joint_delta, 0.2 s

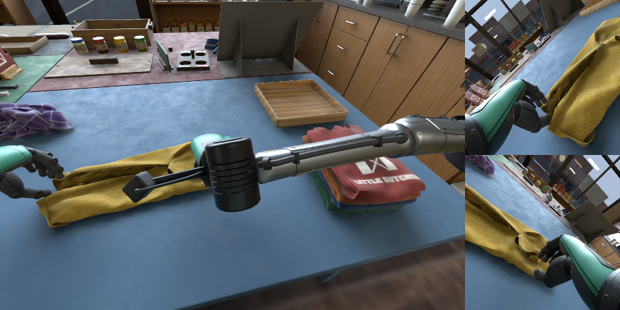R joints 105 33 -95 130 36 -85 91, 478 11 51, 22 3 -97, 96 17 23, 23, tips 15 28 124, 21 66 125, 4 66 125, -13 67 121, -28 68 110. L joints 85 104 -81 133 58 -33 37, 486 334 39, 24 -5 -97, -95 18 -25, 24, tips 15 -27 124, 21 -67 125, 4 -66 125, -13 -67 122, -28 -69 109. Torso joints 141. Base. Head -6 30. Camera 205 -10 378, 70 -9 -71, -10 -99 3

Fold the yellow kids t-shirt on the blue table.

R518507518497569531454510t500495500i500505500m500505500r500504500l500505500 L496494536471643470363508t500504500i500496500m500496500r500496500l500496500 T502 B500500500
